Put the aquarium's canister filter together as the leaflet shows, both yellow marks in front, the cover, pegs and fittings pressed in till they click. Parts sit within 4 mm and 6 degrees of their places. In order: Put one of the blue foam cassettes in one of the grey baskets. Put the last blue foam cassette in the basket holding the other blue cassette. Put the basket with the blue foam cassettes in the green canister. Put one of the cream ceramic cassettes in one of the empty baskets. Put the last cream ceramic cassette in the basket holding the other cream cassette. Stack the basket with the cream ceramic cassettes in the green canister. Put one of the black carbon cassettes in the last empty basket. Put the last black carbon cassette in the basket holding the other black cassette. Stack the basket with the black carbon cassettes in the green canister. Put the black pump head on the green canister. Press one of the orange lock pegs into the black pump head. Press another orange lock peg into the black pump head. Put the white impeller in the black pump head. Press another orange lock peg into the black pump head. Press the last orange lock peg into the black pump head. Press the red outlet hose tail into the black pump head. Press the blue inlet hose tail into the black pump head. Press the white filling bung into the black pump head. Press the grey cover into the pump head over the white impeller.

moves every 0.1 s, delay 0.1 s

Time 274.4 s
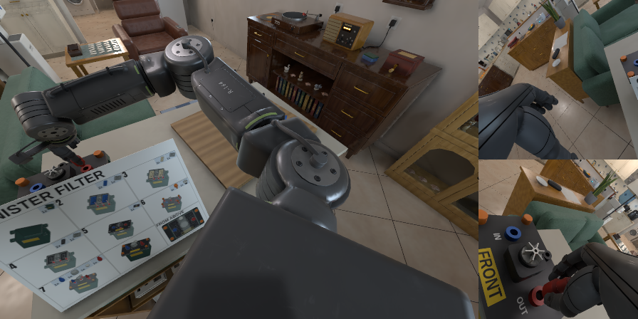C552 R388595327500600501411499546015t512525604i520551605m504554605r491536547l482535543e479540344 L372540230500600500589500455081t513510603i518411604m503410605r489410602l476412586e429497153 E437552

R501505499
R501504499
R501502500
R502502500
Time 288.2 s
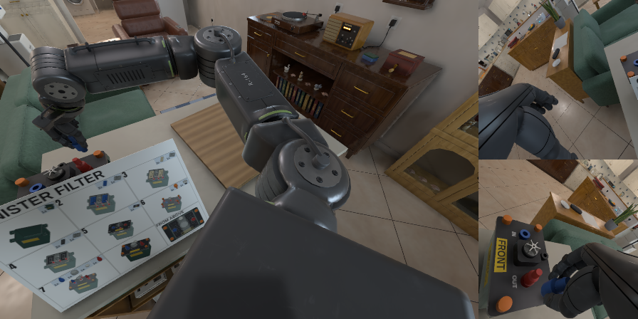C552 R392581327501600500401501512016t513524604i520552605m506553605r492535547l482535543e484538347 L372540230500600500589500455081t513510603i518411604m503410605r489410602l476412586e429497153 E437552

R441505466500491502500e444505460
R445515469501492502500
R451525472501492502500
R462530478501493501500
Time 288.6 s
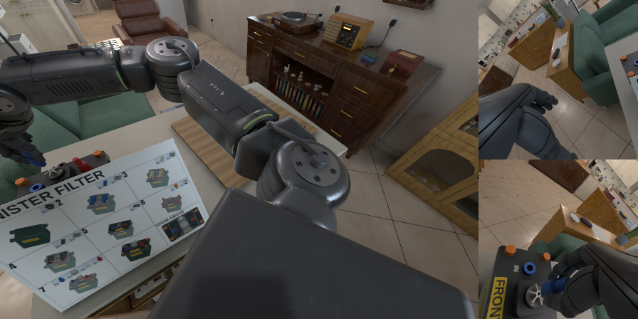C552 R373583316501600500400501502016t513524604i520552605m506553605r492535547l482535543e467541334 L372539230500600500589500455081t513510603i518411604m503410605r489410602l476412586e430497153 E437552

R473530485500494501500
R485524492
hold
R499505501
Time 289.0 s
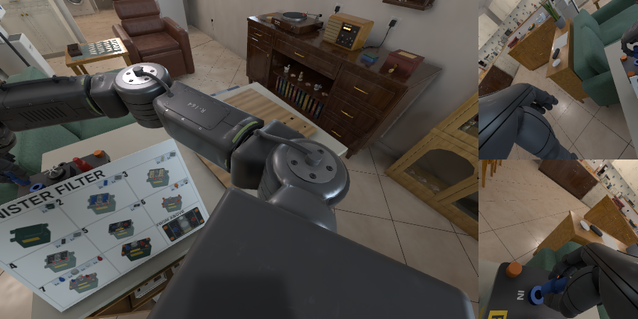C552 R363593310501600500400501495016t513524604i520552605m506553605r492535547l482535543e460547326 L372540230500600500589500455081t513510603i518411604m503410605r489410602l476412586e430497153 E437552

hold
hold
R502500501500500501500
hold
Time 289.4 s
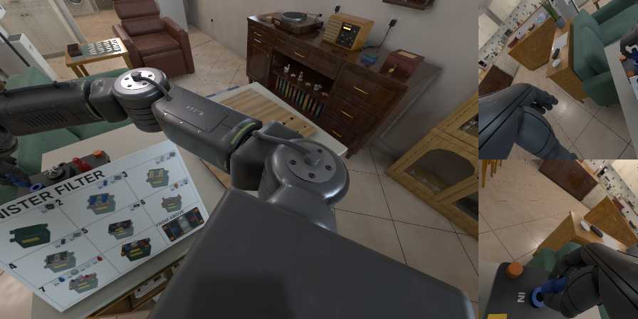C552 R363594310500600500400500495016t513524604i520552605m506553605r492535547l482535543e460547326 L372539230500600500589500455081t513510603i518411604m503410605r489410602l476412586e430497153 E437552

hold
R502502501502500500500
R502505502503500500500
R501506501t504527488i497487495m499484492r499501500
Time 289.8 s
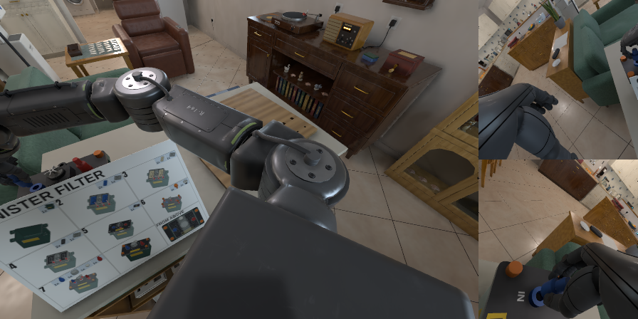C552 R363595311500600501400500495016t513524604i520552605m506553605r492535547l482535543e460547326 L372539230500600500589500455081t513510603i518411604m503410605r489410602l476412586e430497153 E437552

R501506501
R502505501
R502504501
R502502500
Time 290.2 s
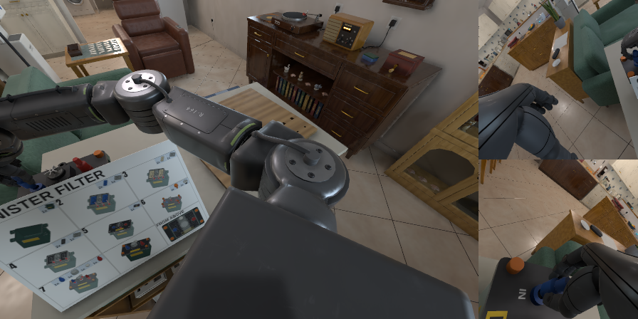C552 R363597311500600502400500495016t514524604i520552605m507553605r491536547l482535543e460548326 L372539230500600500589500455081t513510603i518411604m503410605r489410602l476412586e430497153 E437552

R502501500
R502502500
R502503500
R501504500
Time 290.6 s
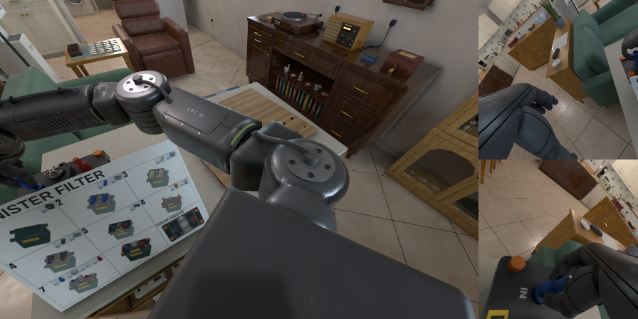C552 R363598311500600502400500495016t514524604i520552605m507553605r491536547l482535543e460549326 L372539230500600500589500455081t513510603i518411604m503410605r489410602l476412586e430497153 E437552

R501504500
hold
R502501500
Rt503527489i498488496m497484492
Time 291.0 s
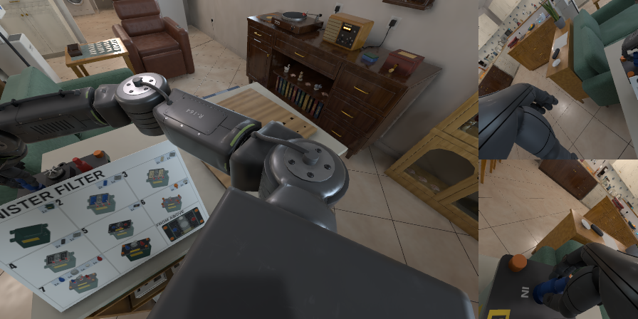C552 R363599311500600502400500495016t514524604i520552605m507553605r491536547l482535543e460550326 L372539230500600500589500455081t513510603i518411604m503410605r489410602l476412586e430497153 E437552

hold
hold
R502503500
R502507500
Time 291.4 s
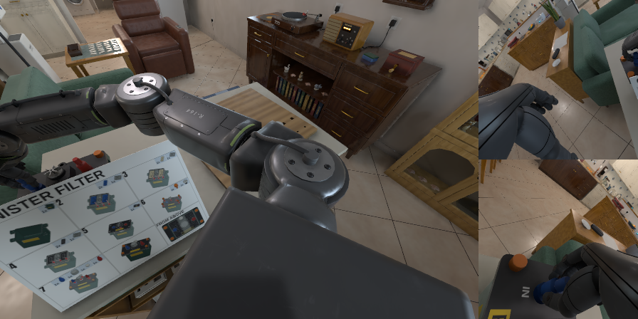C552 R363599311500600502400500495016t515524604i520553605m504552605r491536547l482535543e460550326 L372539230500600500589500455081t513510603i518411604m503410605r489410602l476412586e430497153 E437552

R502510500
R502511500
R502514500
R501517500t500526489i498487495m500486493
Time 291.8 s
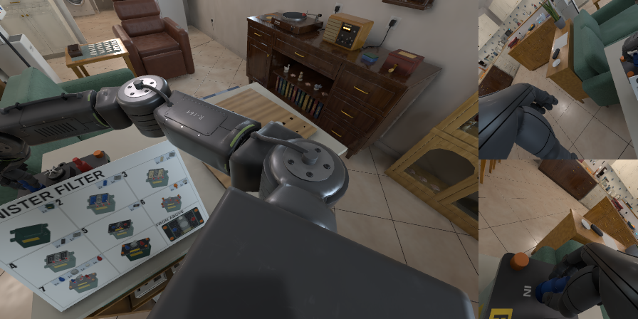C552 R362601311499600503400499495016t515524604i520552605m504552604r491536547l482535543e459551326 L371539231500600500589500455081t513510603i518411604m503410605r489410602l476412586e429497154 E437552

R501517500t501527489i498486495m501487495
R501514501
R501506501500500499500
R501499500e499495500
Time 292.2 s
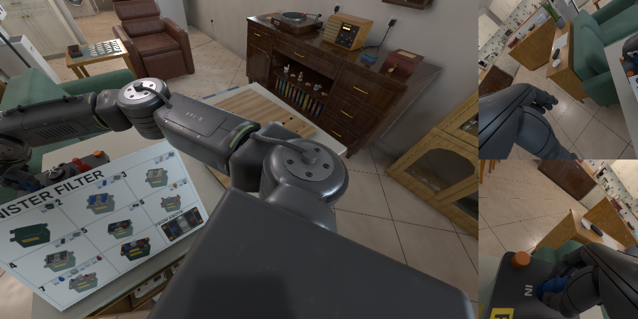C552 R362601312499600503400499495016t515524604i520552605m505553605r491536547l482535543e458552326 L371539231500600500589500455081t513510603i518411604m503410605r489410602l476412586e428497154 E437552

R501497500
hold
hold
hold
